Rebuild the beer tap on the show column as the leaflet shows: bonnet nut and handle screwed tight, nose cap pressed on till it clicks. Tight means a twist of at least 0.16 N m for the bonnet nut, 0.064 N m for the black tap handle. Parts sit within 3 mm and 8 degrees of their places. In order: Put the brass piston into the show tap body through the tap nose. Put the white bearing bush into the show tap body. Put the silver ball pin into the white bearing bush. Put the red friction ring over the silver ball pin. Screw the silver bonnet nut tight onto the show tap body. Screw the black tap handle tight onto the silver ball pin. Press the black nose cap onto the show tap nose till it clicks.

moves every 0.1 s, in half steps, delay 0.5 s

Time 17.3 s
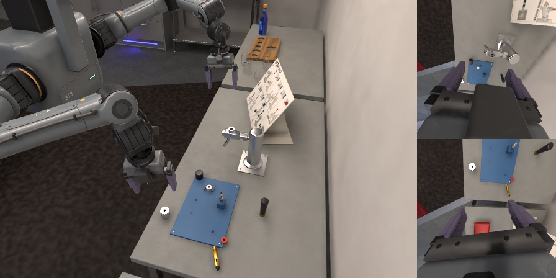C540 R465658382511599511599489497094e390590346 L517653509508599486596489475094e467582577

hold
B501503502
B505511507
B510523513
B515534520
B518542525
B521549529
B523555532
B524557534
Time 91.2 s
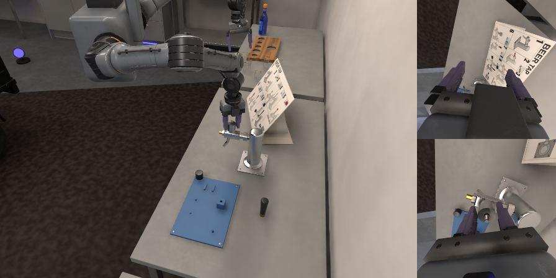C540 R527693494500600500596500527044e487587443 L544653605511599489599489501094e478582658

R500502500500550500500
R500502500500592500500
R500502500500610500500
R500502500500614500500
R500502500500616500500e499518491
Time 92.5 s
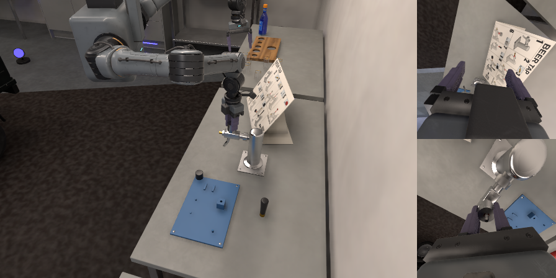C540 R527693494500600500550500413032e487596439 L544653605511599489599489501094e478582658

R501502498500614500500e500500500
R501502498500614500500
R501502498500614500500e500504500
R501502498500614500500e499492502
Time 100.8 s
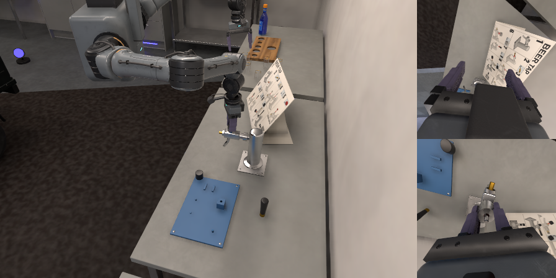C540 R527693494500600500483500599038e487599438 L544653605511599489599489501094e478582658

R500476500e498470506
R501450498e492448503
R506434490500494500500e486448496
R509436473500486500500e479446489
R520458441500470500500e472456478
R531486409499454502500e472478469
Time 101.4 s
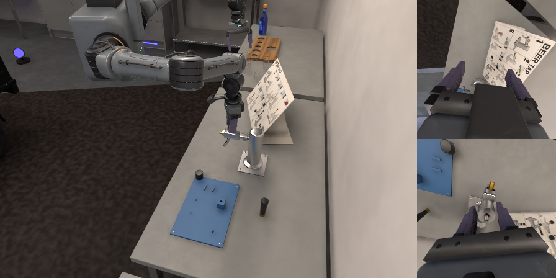C540 R526693494500600500484500599044e487599438 L544653605511599489599489501094e478582658

R535508395500446500500e476504464
R537520396500444500500
R534532397500446500500
R535540400500446500500
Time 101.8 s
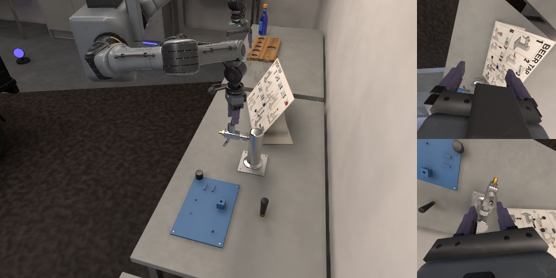C540 R528679490500600500476500597044e484587437 L544653605511599489599489501094e478582658

R535544400498444499500e496536483
R534542402499444497503e500544485
R533542399500444500500e502544490
R535542400498444499500e510540502
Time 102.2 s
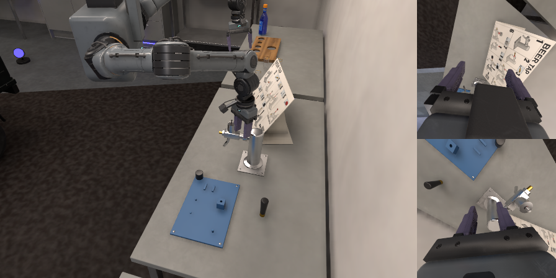C540 R536682467499600500439499579044e478586430 L544653605511599489599489501094e478582658

R534544402498444499500e514542508
R534544403499444497500e520548519
R531552415501446498500e527562529
R526560433500448500500e533570546
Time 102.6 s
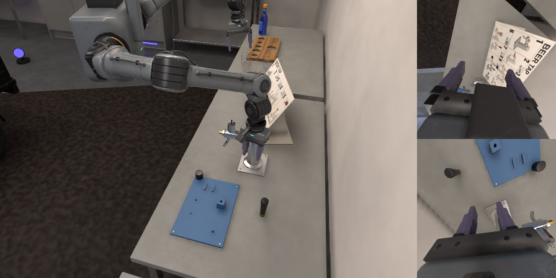C540 R543691444499600501412499547044e477593426 L544652605511599489599489501094e478582658

R512560462498458499500e524560536
R505546487498472499500e512538524
R504526495498486499500
R502510501
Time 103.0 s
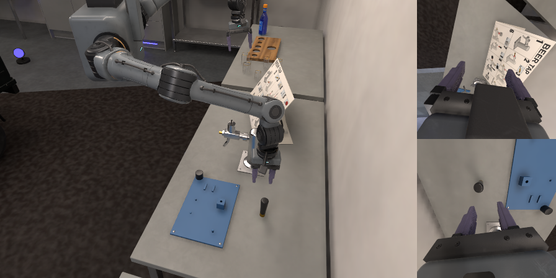C540 R551701422500600500400500506047e481603429 L544652605511599489599489501094e478582658

R502500501
hold
R500502500
R499518502
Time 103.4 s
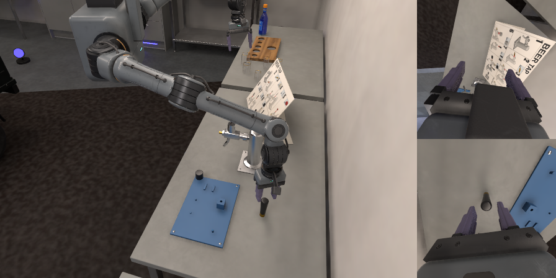C540 R553713414499600500402499478047e486616437 L544653605511599489599489501094e478582658

R498534504
R499538508
R500536504
R499532502501498498500
R499524502
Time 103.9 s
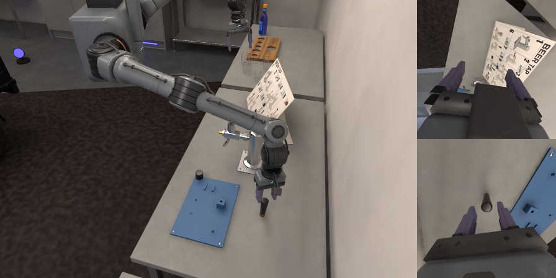C540 R553713414500600500403500478047e487616437 L544653605511599489599489501094e478582658

R499512497500500500500
hold
R502500501
R500500500500500500460
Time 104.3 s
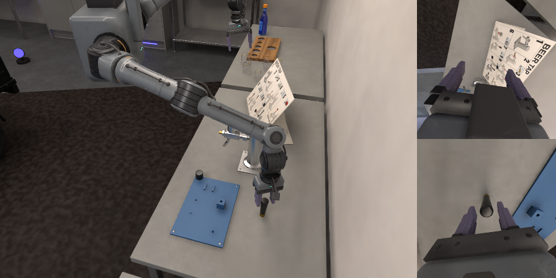C540 R553721415500600500402499478047e488622440 L544653605511599489599489501094e478582658

R500500500500500500460
R500500500500500500460
R500500500500500500460
R500500500500500500470
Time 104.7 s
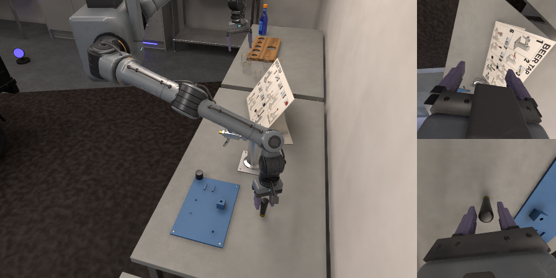C540 R553724415500600500403500477047e488625441 L544653605511599489599489501094e478582658

hold
hold
hold
hold
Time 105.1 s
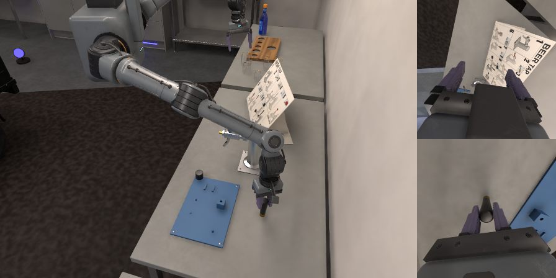C540 R553724415500600500403500477028e488625441 L544653605511599489599489501094e478582658

hold
R500476500
R498452504500496500500
R495432511500480500500
R490426528502460501500
R485438546502438501500
R480452559499422502500
R477458562499416502500e480460474
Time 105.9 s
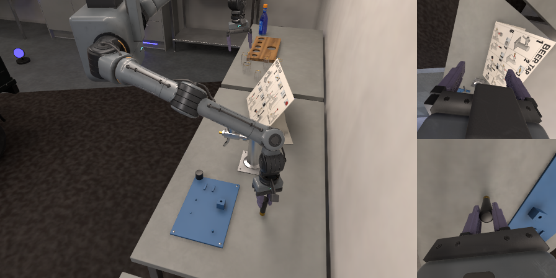C540 R553721416500600500403500477027e487623440 L544653606511599489599489501094e478582658

R478458562502414501500e480472476
R479458561502412501500
R479458561500412500500
R480458563500414500500
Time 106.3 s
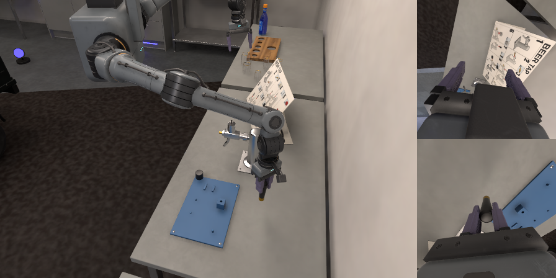C540 R551706423500600500418500442027e483609430 L544653605511599488599489501094e478582658

R478460562501414503500
R479460561501414503500
R479458561500414500500
R478458562500414500500e497458512
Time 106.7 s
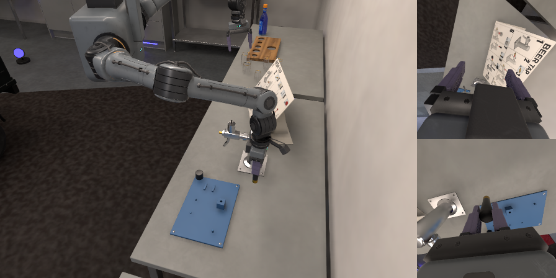C540 R546697437500600500473500404027e478600426 L544653605511599488599489501094e478582658

R478458562502414501500e499456517
R481458561502414501500e500458520
R479458561500412500500
R479458561500414500500
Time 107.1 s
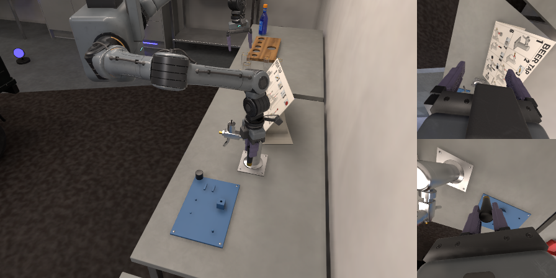C540 R541688451500600500539500408027e477592426 L544653605511599489599489501094e478582658

R478458562500414500500
R478458562500414500500
R479458561499414502500
R481460561499414502500e500456537
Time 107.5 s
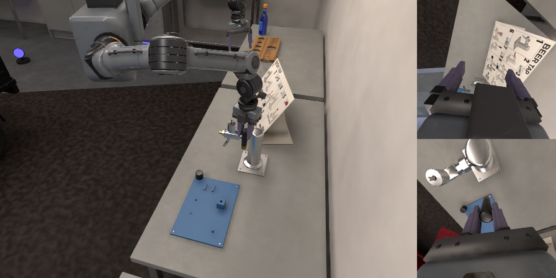C540 R537678465500600500588500453027e477582430 L544653605511599489599489501094e478582658

R481462561502414501500e497458538
R481474555502422501500
R484490543500436500500
R489514526500462500500
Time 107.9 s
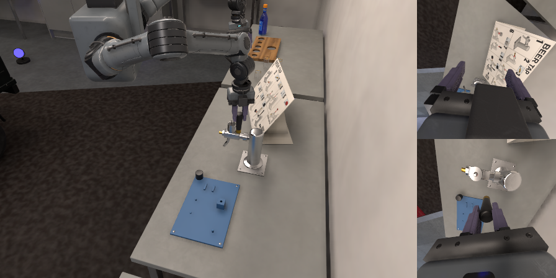C540 R532669479500600500598500518027e477574435 L544653605511599489599489501094e478582658

R497528512500486500500
R499522502
hold
hold
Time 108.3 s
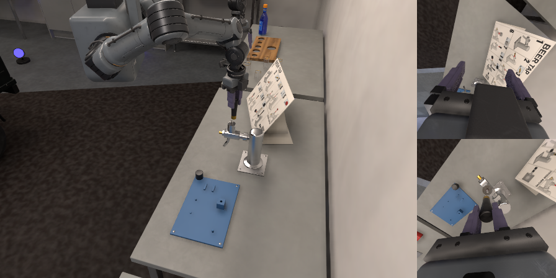C540 R528662492500600500569500572027e476566443 L544653605511599489599489501094e478582658

hold
R500500500
R500504500
R500508500
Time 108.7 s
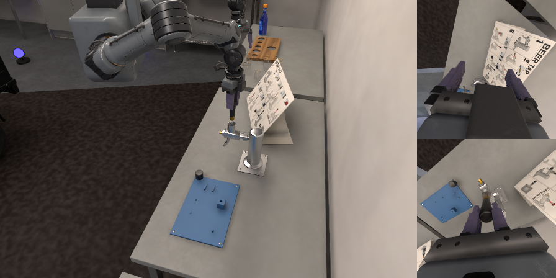C540 R527666494500600500560500580027e478566445 L544653605511599489599489501094e478582658

R500508500
R499506502
R500506500
R500506500
R500508500
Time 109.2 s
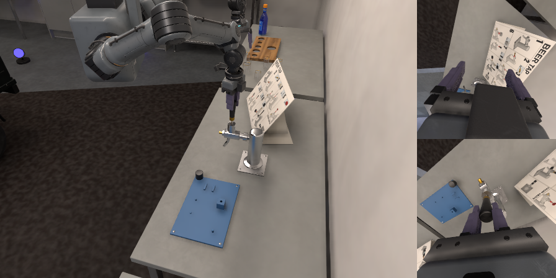C540 R527667494500600500560500580027e478567445 L544653605511599489599489501094e478582658

R500510500
hold
R500500500
hold
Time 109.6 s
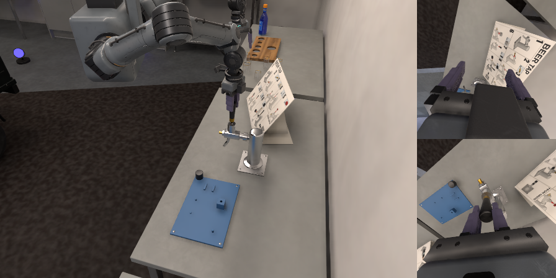C540 R527668494500600500560500580027e479567445 L544653605511599489599489501094e478582658

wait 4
R502500501500550500500
R502500501500600500500
R500500500500614500500
R500500500500616500500
R501500498500616500500e504518491
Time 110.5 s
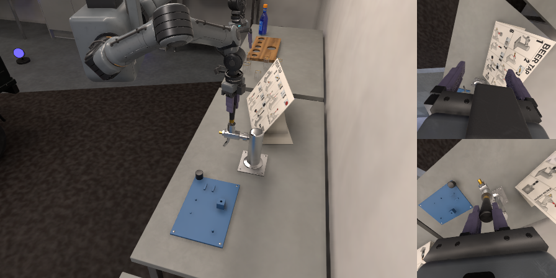C540 R527670494500600500560500580027e480568445 L544653605511599489599489501094e478582658

R500500500500614500500
R498500499500614500500
R498500499500616500500
R500500500500616500500e504514495
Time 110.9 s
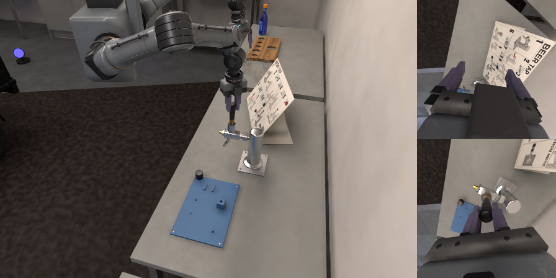C540 R527670494500600500598500521027e481572443 L544653605511599489599489501094e478582658

R500500500499616502500e500494504
R500500500500616500500
R500500500500616500500e500498500
R500500500500616500500e498492504
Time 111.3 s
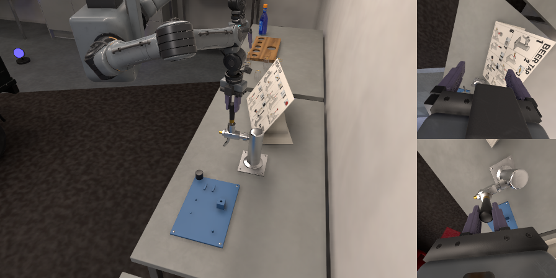C540 R527670494500600500578500437027e482577440 L544653605511599489599489501094e478582658

R500500500500616500500
R500500500500616500500e499498502
R500500500500616500500e499494502
R500500500500616500500e501504498
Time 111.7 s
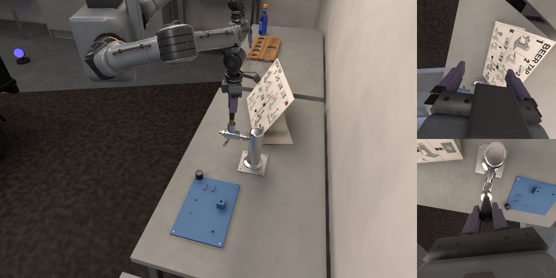C540 R527670494500600500499500400027e482579440 L544653605511599489599489501094e478582658

R500500500500616500500e500498500
R500500500500616500500
R500500500500616500500e500500500
R500500500500616500500e498492504
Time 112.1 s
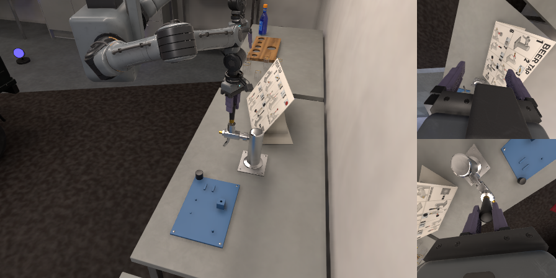C540 R527670494500600500428500430027e482578440 L544653605511599489599489501094e478582658

R500500500500616500500
R500500500500616500500e499498502
R500500500500608500500e498492504
R500500500500566500500
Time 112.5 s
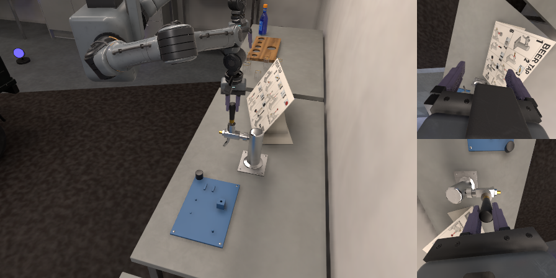C540 R527670494500600500403500524027e482579440 L544653605511599489599489501094e478582658

R500500500500522500500
hold
hold
R500500500500500500514
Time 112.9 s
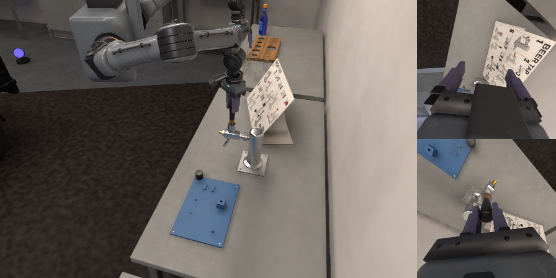C540 R527670494500600500448500585027e482578440 L544653605511599489599489501094e478582658

R500500500500500500511
hold
hold
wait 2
R500500500500492500500
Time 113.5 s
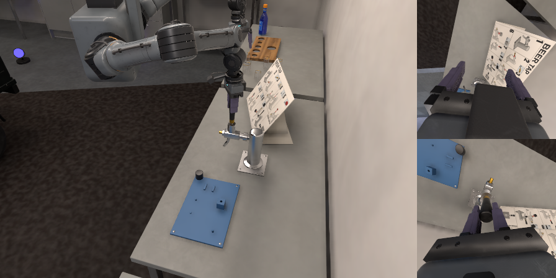C540 R527670494500600500476500597027e482578440 L544653605511599489599489501094e478582658

R500500500500450500500
R500500500500406500500e496482509
R500500500500388500500
R500500500500386500500
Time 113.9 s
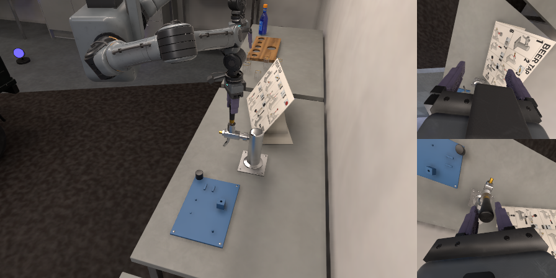C540 R527670494500600500475500597038e482578440 L544653605511599489599489501094e478582658

R500500500500384500500e495478511
R500498500500384500500
R500500500500384500500e498490506
R500500500500384500500
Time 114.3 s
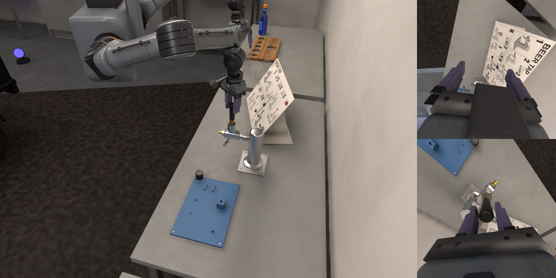C540 R527670494500600500433500574038e482576440 L544653605511599489599489501094e478582658

R500500500500384500500e500498500
R500500500501384498500e500504496
R501500498501384498500
R501500498500386500500e500502500
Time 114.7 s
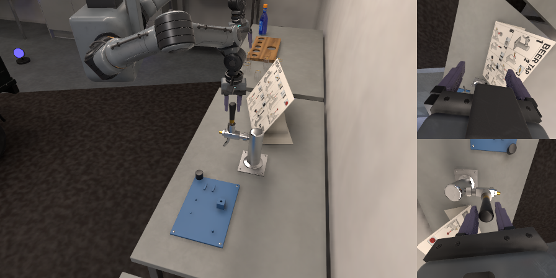C540 R527670494500600500400500505038e481572443 L544652605511599489599489501094e478582658

R500500500500386500500
R500500500500384500500e501504498
R500500500500384500500
R500500500500384500500e501502498
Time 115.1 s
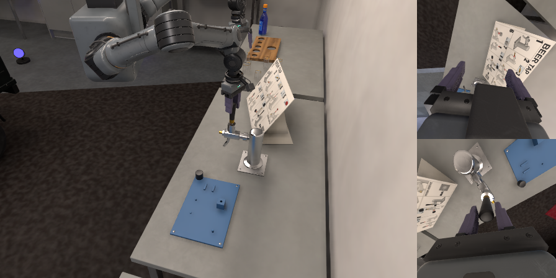C540 R527670494500600500434500425038e480572443 L544653605511599489599489501094e478582658

R500500500500384500500
R500500500500384500500e500498500
R500500500500384500500e502506496
R500500500500384500500
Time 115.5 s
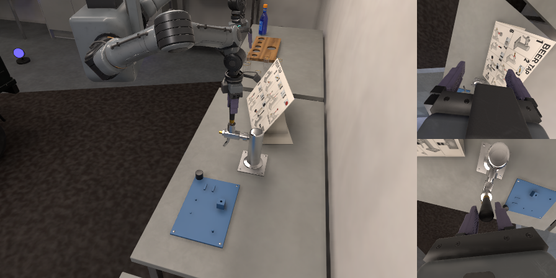C540 R527670494500600500528500404038e480572443 L544653605511599489599489501094e478582658

R500500500500384500500e498498499
R500500500500394500461
R500500500500434500500
hold
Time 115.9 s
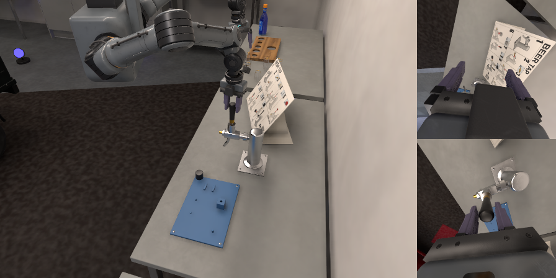C540 R527670494500600500593500463038e480571443 L544653605511599489599489501094e478582658

hold
hold
hold
R500500500500508500500
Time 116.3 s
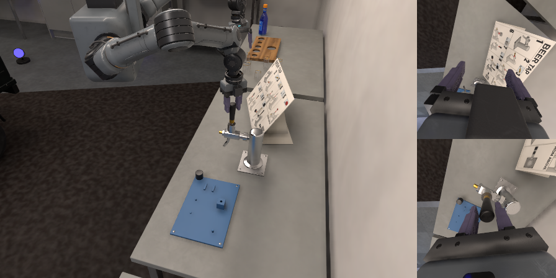C540 R527670494500600500591500542038e480571443 L544653605511599489599489501094e478582658

R500500500500550500500
R500500500502594501500
R500500500502612501500
R500500500500614500500
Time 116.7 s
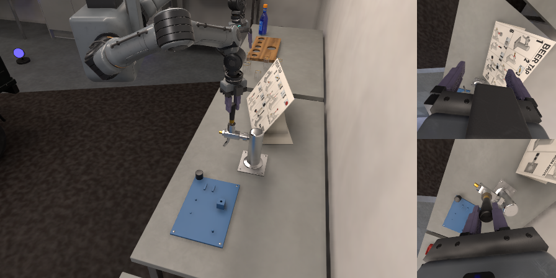C540 R527670494500600500589500545027e480570444 L544653605511599489599489501094e478582658

R500500500500616500500
R500500500500616500500e505518493
R500500500500616500500
R500500500500616500500e501500503
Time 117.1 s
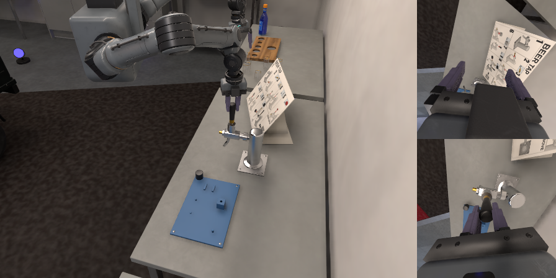C540 R527670494500600500600500498027e481573442 L544653605511599489599489501094e478582658

R500500500500616500500e500496504
R500500500500616500500e500494504
R500500500499616502500e500494504
R500500500499614502500
